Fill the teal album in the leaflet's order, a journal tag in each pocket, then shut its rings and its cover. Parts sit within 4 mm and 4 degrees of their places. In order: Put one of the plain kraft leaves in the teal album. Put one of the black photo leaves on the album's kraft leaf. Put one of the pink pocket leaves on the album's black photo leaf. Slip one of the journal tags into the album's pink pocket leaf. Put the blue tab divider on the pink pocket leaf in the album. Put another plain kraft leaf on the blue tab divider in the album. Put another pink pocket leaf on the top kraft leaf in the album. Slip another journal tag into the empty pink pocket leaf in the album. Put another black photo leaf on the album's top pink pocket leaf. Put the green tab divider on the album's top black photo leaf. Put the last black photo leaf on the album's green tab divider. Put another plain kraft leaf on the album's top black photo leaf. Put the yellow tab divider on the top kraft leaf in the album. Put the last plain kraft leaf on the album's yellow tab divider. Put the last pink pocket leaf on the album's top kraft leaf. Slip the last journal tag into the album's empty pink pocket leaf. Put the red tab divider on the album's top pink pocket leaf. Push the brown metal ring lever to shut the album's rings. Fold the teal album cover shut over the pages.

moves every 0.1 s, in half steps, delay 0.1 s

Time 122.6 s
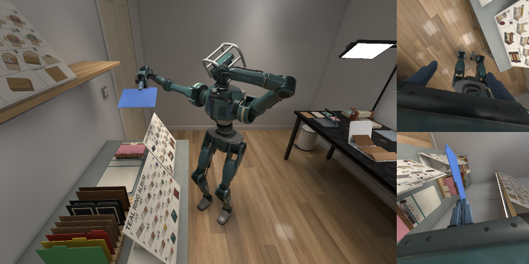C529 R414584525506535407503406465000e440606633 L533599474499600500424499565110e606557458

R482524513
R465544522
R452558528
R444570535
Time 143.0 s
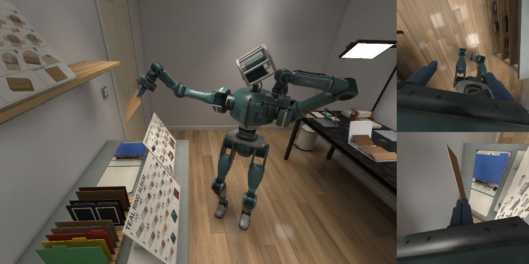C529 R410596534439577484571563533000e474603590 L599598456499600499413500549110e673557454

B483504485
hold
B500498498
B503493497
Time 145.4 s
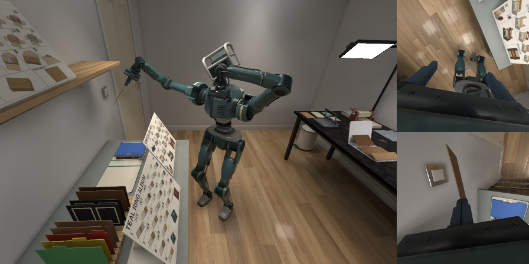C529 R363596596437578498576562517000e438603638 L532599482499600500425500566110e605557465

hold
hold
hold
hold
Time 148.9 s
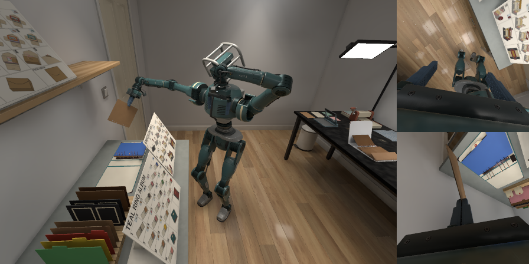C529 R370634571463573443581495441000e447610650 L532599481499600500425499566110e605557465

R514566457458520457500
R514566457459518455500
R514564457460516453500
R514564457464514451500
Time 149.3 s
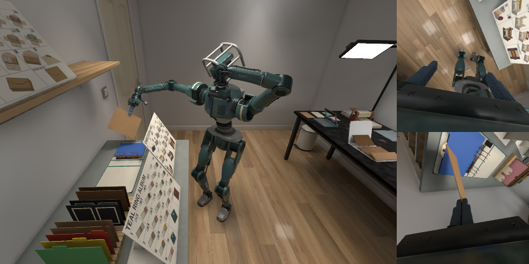C529 R373648562478563426562451439000e446610648 L532599481499600500425499566110e605557465

R514564457466512447500
R516564458467512446500
R515562460470510445500
R514560462473508447500
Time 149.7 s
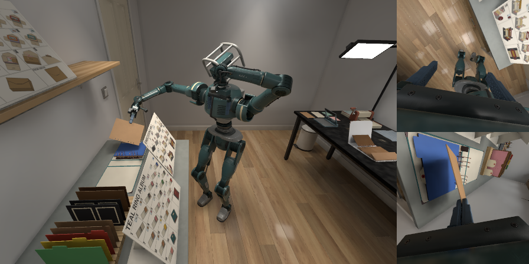C529 R376662553494550413530418451000e439612640 L532599481499600500425499566110e605557465

R511552465476506451500e464516446
R509538473482504464500
R504522481488504477500
R503512490494502487500
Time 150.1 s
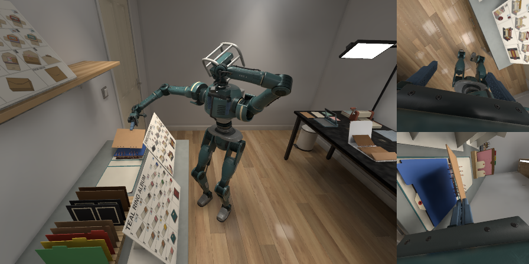C529 R378672547504538408504407462000e434615631 L532599481499600500425499566110e605557465

hold
R500500500
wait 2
R500504500
R500510496
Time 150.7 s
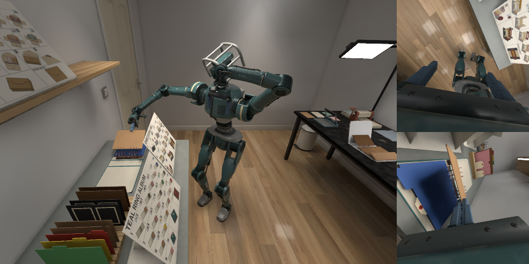C529 R378672546504537407502407463000e433616630 L532599481499600500425499566110e605557465

R501516494
R501518494500498500500
R501520494
R500520496
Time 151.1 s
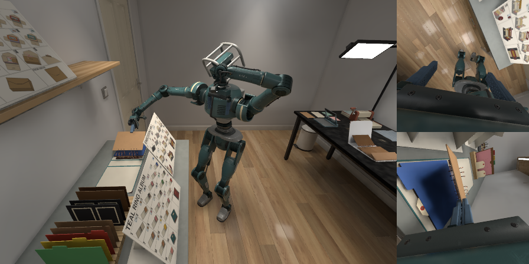C529 R378676545505537407502407463000e432618628 L532599481499600500425499566110e605557465

R499522497
R499524497
R500528500
R500528500502500501500
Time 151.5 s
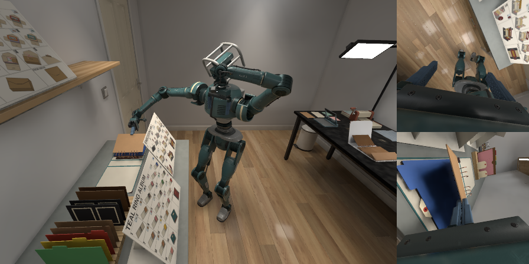C529 R378681544505537407502407463000e432620625 L532599481499600500425499566110e605557465

R499522502
R499514502
R499508502
hold
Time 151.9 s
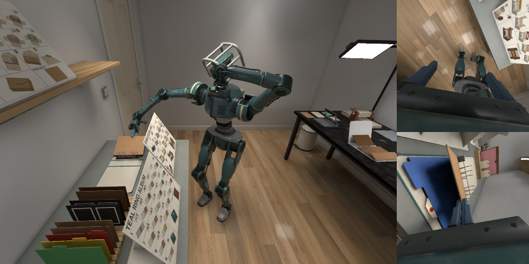C529 R378685544505537407502407463000e431622623 L532599481499600500425499566110e605557465

hold
hold
R502500501500500500512
hold
hold
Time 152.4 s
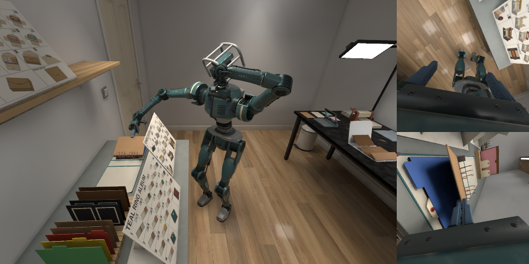C529 R378685544505537407502407464000e431622624 L532599481499600500425499566110e605557465

hold
hold
hold
hold
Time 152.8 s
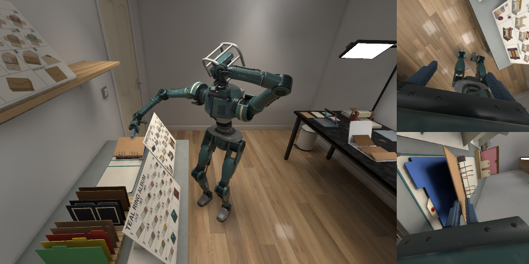C529 R378685545505537407502407463012e431622624 L532599481499600500425499566110e605557465

hold
R500504500503500499500
R499512502504500500500
R499522506509500501500
R500536512512500500500
R499536521512500500500
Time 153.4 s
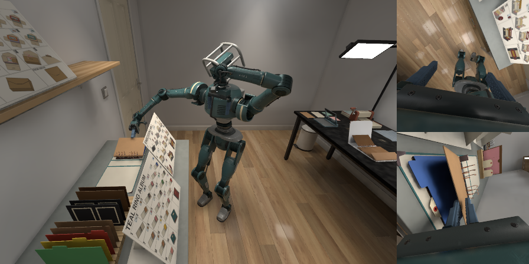C529 R378688545505541409503409459012e431623622 L532599481499600500425499566110e605557465

R499528530509500501500
R497506536506500501500
R498484538
R499458532
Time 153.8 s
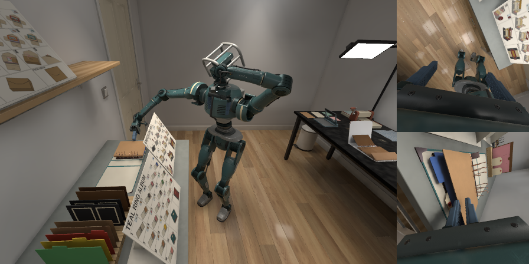C529 R378692552504547412503412454012e432622625 L532599481499600500425499566110e605557465

R499438521
R499430513504494509500
R501436510509486519500
R503448511514478531500
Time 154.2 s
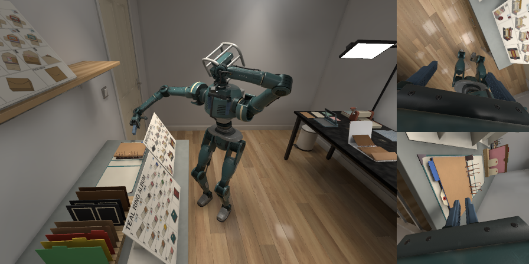C529 R378680556505549413509413452012e435615633 L532599481499600500425499566110e605557465

R502462515518472543500
R501470517522466550500
R501472517523462551500
R502474515524460547500
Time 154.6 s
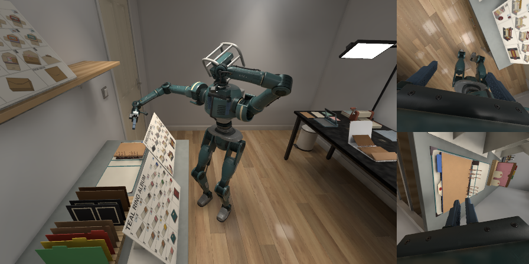C529 R378671560505562422547430446012e438612638 L532599481499600500425499566110e605557465

R501472517523458544500
R503472518523454544500
R503472518524452542500
R501472517523450539500
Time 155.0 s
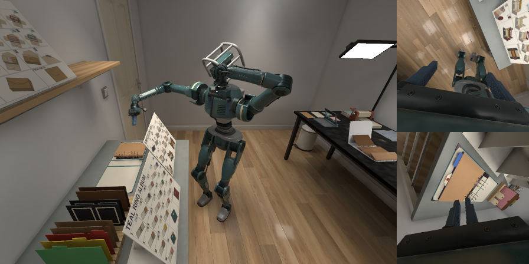C529 R379665563504576435582460458012e439611640 L532599481499600500425500566110e605557465

R500472519524450538500
R503472518525448533500
R503470518524446530500
R501470517523444528500
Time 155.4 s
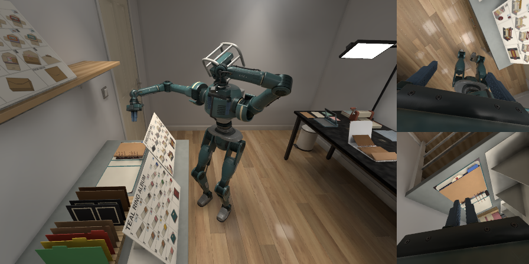C529 R379659568503588452599491489012e438609639 L532599481499600500425500566110e605557465

R500470519524444526500
R502470520525442524500e490484485 Le502500501
R503468518525440520500
R503468518525440517500
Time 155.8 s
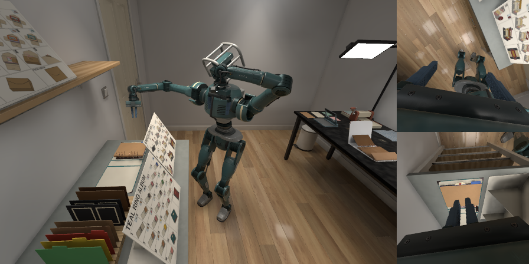C529 R380652572502595470594508532012e436607635 L532599481499600500425499566110e605557465

R502472520524440514500
R500470519523442512500
R501470517524444507500
R501474514520452505500
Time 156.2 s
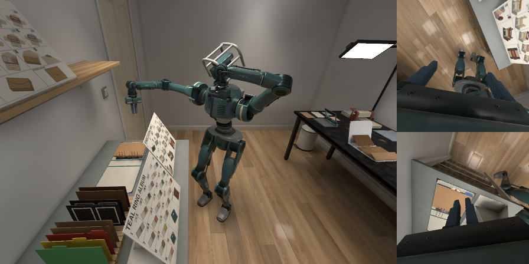C529 R380645576501599488570508571012e434604631 L532599481499600500425499566110e605557465

R501480510514464504500
R500490507510480503500
hold
R500500500500498500500
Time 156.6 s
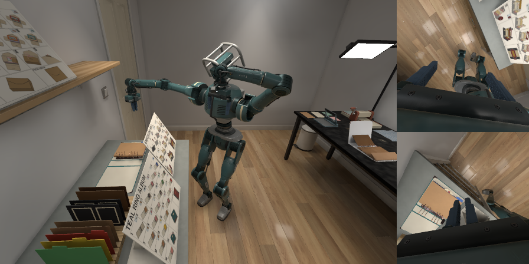C529 R380642578499600499553502585012e433603630 L532599481499600500425499566110e605557465

hold
hold
B503502504
B510508517
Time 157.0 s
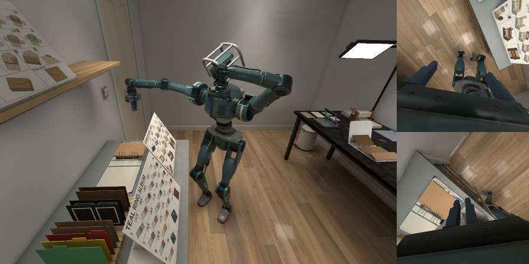C529 R380642578499600498552502585012e433603629 L532599481499600500424500566110e605557465

B520516535
B529523551
B535528561
B537529564
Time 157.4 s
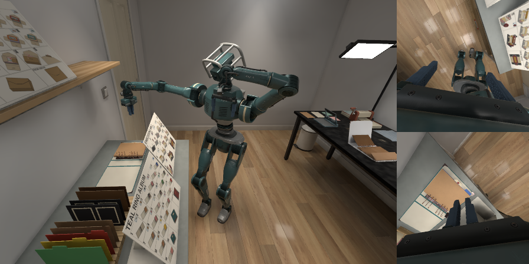C529 R380642545500600498542502591012e425603598 L542598468499600500417500556110e618557458

B535527561
B529523552
B521517538
B511509520
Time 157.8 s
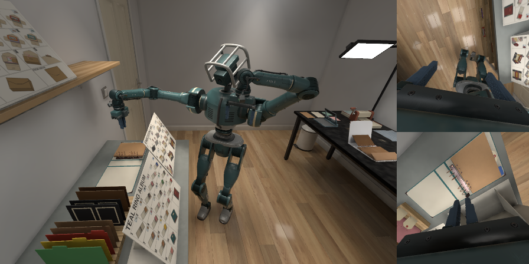C529 R385642497500600499526501597012e422603560 L558599448499600500409499541110e634557453

B507504511
B512504518
R499500498500500500500 B524508536
R502500490 B536514552
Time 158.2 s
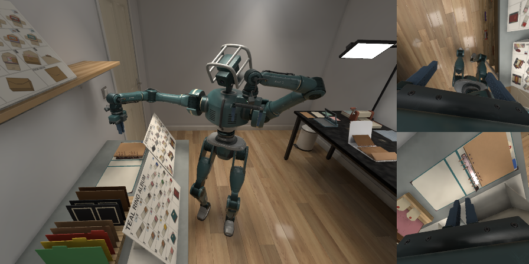C529 R388642484500600498521502598012e420603545 L563598445499600499407500536110e639557452

B543517561
B545518564
B541517560
B534514550
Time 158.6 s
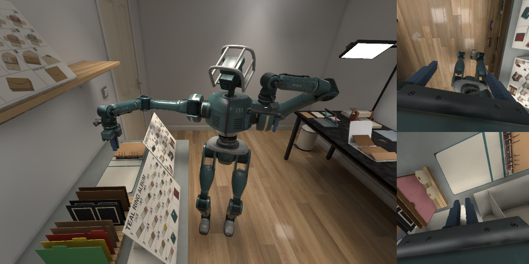C529 R400642434500600499502501600012e421603501 L580599427499600500402499519110e653557449

B524509535
B511504516
R496500506
hold
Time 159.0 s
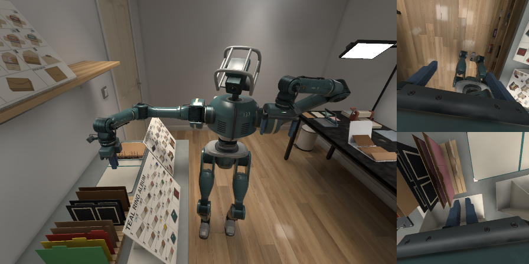C529 R410642411500600499494501600012e423603485 L589599420499600500401499510110e658557449

hold
hold
hold
hold
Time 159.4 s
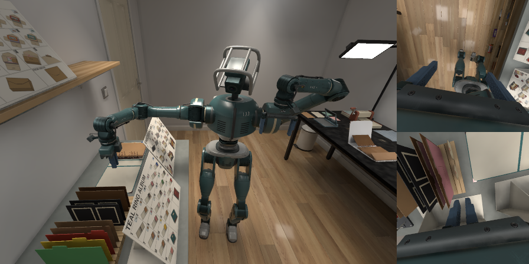C529 R409642412500600499494501600012e423603486 L589599421499600500401499510110e658557449

hold
E487501
E461501
E427502
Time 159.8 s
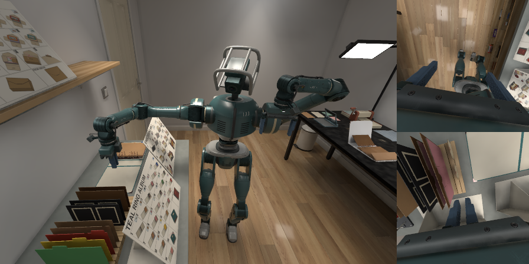C529 R409642412500600498494502600012e423603485 L589599421499600499401499510110e658557449

E395502
E374502
E366502
E375502
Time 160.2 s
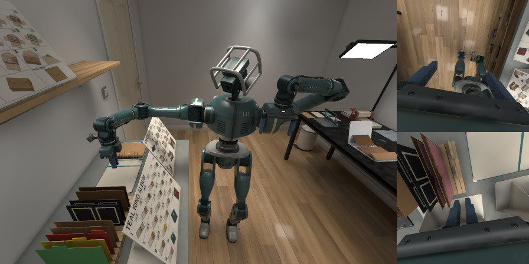C529 R409642412500600498494502600012e423603485 L589599421499600499401499510110e658557449

E398502
E433502
hold
hold
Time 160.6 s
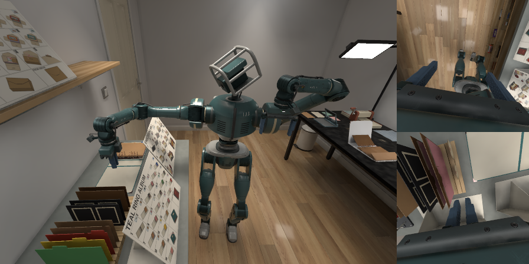C529 R409642412500600498494502600012e423603485 L589599421499600499401499510110e658557449

hold
hold
hold
hold
R492508490
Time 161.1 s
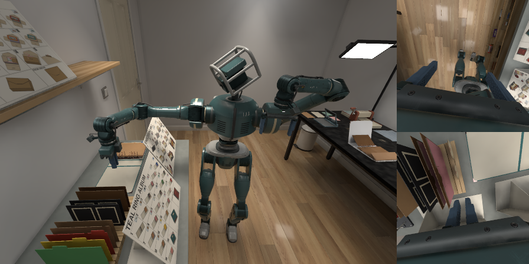C529 R409642412500600498494502600012e423603485 L589599421499600499401499510110e658557449

R482516479
R470528462
R461536449
R458542445
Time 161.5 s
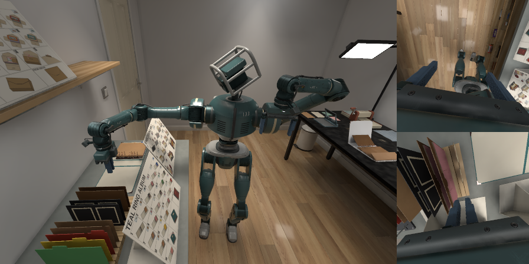C529 R403647405501600499494501600012e424603477 L589599421499600499401499510110e658557449

R459546447
R472546462
R485544476
R492538490
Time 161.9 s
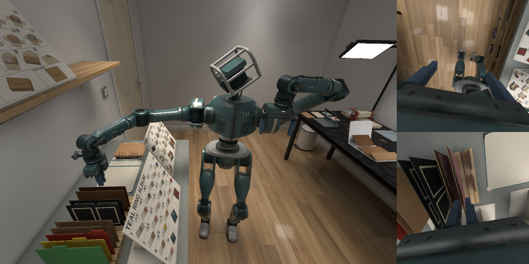C529 R397657396501600499494501600012e429605465 L589599420499600499401499510110e658557449

R497532495
R499522498
R500514500
hold
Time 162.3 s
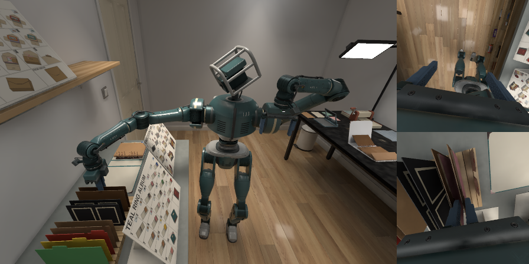C529 R397662396501600499494501600012e429607464 L589599421499600499401499510110e658557449

hold
hold
R500500500500500500488
hold
hold
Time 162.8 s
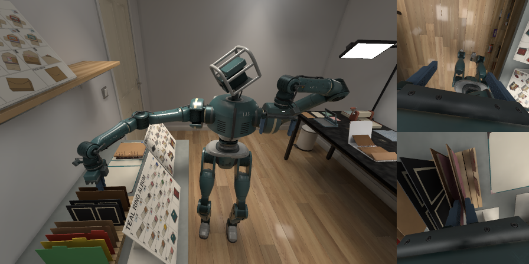C529 R397662396500600499494501600006e429607465 L589599421499600499401499510110e658557449

hold
R500496500
R500490500
R500476500
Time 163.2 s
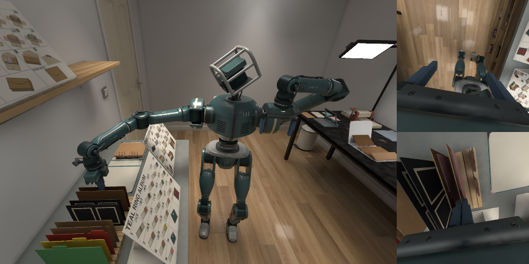C529 R397662396500600499494501600000e429606465 L589599421499600499401499510110e658557449

R500460500
R502442499500500502500
R502426499500500508500
R506412499500500518500
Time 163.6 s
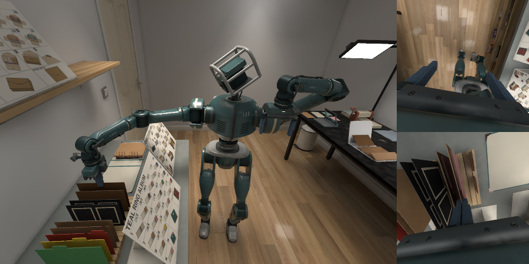C529 R397652396499600498494502600000e429602465 L589599421499600499401500510110e658557449

R510402500498500534500
R514394501497502547500
R516392502497502555500e499460522
R516392500498500559500
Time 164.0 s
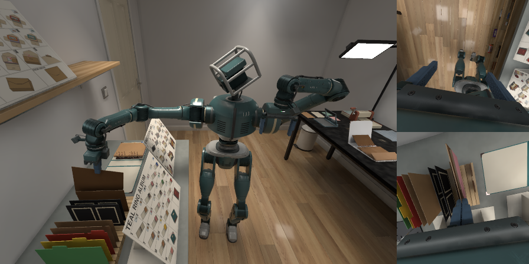C529 R399630396472596497494502600000e428595470 L589599421499600499401500510110e658557449

R519390498498500559500
R519392498498500559500
R518396500499500557500
R516410500497500547500
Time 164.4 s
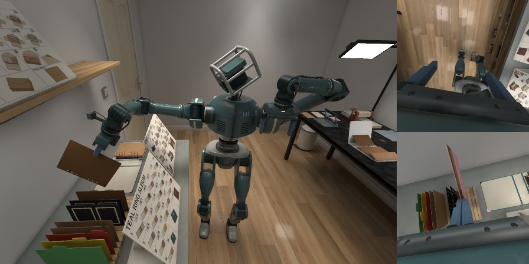C529 R403607396433574495494501600000e430588470 L589599421499600500401500510110e658557449

R512434501498502533500
R508462502500502518500
R502486500500500508500
hold
